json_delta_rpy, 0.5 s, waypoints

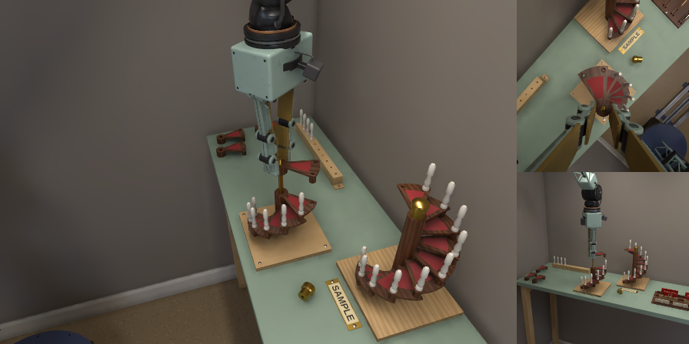R 860 -70 220, 0 0 -100, -82 -57 0, 27. Base. Camera 696 -617 652, 17 76 -63, 96 -27 -7

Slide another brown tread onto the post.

{"arm": {"position": {"x": -0.2, "y": 0.1, "z": -56.7}, "rotation": {"roll": 0.1, "pitch": 0.3, "yaw": 0.0}, "grip": 0.00}, "base": {"forward": 0.0, "left": 0.1, "turn_left": 0.0}}
